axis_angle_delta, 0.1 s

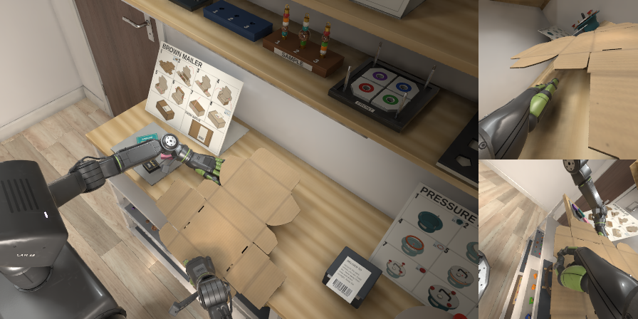R 333 -50 766, 14 10 -98, 30 94 14, 0, tips 33 78 95, 29 110 121, 5 41 64, -10 38 59, -22 37 54. L 613 181 770, 11 -34 -93, -48 80 -35, 28, tips 56 -104 75, 26 -140 102, 5 -153 102, -18 -145 97, -40 -123 85. Base. Camera 73 -474 1876, 47 46 -75, 70 -72 0

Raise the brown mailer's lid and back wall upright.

right position: -0.1 0.0 0.1; rotation: -0.19 0.07 -0.98 0.3; thumb: 0.0 0.0 0.1; index: -0.1 0.0 0.0; middle: 0.0 0.0 0.0; ring: 0.0 0.0 0.0; little: 0.0 0.0 0.0
left position: 0.5 -3.2 -0.1; rotation: -0.72 -0.04 -0.69 3.4; gripper: 2.7; thumb: 0.0 0.0 0.0; index: 0.1 -0.2 -0.3; middle: 0.0 0.0 0.0; little: 0.0 0.1 0.1
base: 0.0 0.0 0.0
